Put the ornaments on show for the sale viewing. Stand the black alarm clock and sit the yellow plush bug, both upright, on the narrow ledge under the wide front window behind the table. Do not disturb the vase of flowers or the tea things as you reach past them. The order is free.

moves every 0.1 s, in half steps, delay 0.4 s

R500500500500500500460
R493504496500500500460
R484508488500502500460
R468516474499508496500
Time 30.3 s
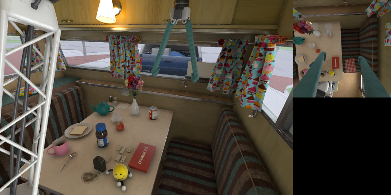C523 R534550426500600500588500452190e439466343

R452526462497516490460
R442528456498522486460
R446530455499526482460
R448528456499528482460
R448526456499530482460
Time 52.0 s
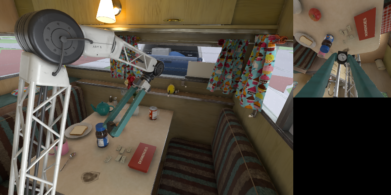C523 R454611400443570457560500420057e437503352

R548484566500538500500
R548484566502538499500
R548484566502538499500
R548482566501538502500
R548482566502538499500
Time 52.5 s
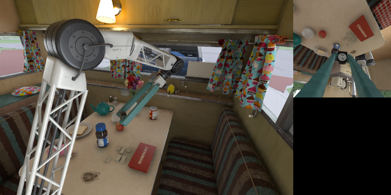C523 R467605418431569478530499405057e449507354

R548484566502538499500
R548484566502538499500
R548484566502538499500
R546482566502538499500
R546482566502538499500
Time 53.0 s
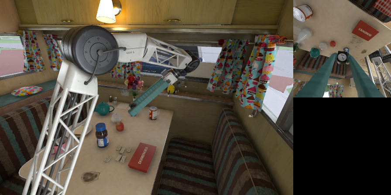C523 R480601436428570503496499400057e457509353

R546484566502540499500
R546486568502540499500
R544488569503540497500
R543490571503538497500
R541488572501540498500
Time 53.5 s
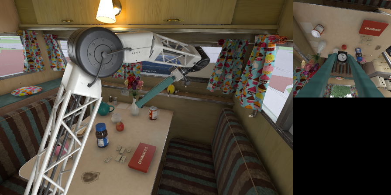C523 R493596454433569526462499407057e460510351

R539490572502540499500
R539492572501540498500
R536494575501540498500
R532496576501540498500
R532498576503540497500
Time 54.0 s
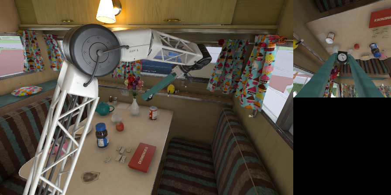C523 R504593472444569546435499424057e458509349

R530500577503540497500
R524502578501540496500
R520506579501540496500
R520506579501540498500
R518510580501538498500
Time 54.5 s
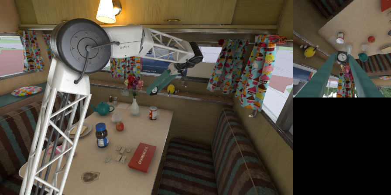C523 R514592494466569563411498454057e449505348

R519510582501538498500
R519512588501538498500
R518516593501536498500
R516520593501526498500
R514520587503516497500
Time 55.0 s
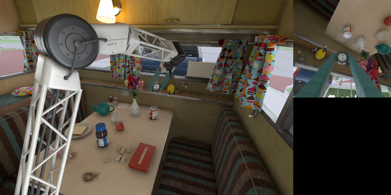C523 R520593514487570570401499484057e442504350

R510520574503508497500
R506516557
R504514536
R502508522
hold
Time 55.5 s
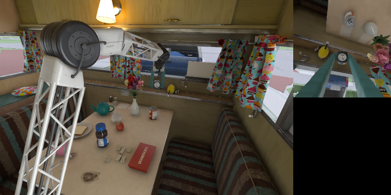C523 R525598538507571571401499510057e440507362

R499500502
hold
hold
R501504502
R502508506
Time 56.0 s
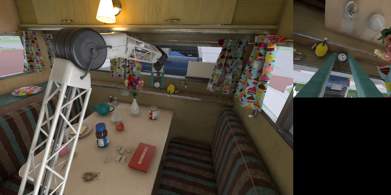C523 R526601547508570571401500511057e443510368

R503514512
R504516515
R504522513
R503522512
R502518508
